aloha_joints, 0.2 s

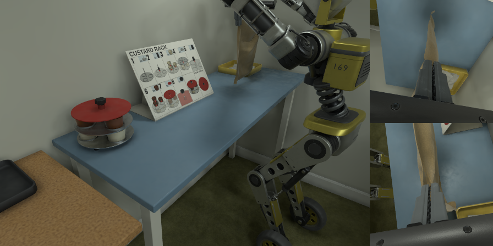R joints 107 42 -70 76 -52 103 -50, 451 -155 344, -11 57 -82, 98 19 0, 2. L joints 137 29 -105 88 -44 87 -22, 410 71 347, 5 -26 -97, 98 18 1, 2. Torso joints 351. Base. Camera -348 1077 463, 66 -59 -46, -66 -75 0
[2.397, 0.514, -1.826, 1.541, -0.774, 1.522, -0.376, 0.02, 1.861, 0.730, -1.227, 1.330, -0.912, 1.790, -0.871, 0.02, 0.351, 0.000, 0.000, 0.000]

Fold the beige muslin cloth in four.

[2.397, 0.514, -1.826, 1.541, -0.775, 1.522, -0.376, 0.05, 1.861, 0.730, -1.227, 1.330, -0.912, 1.790, -0.871, 0.00, 0.351, 0.000, 0.000, 0.000]
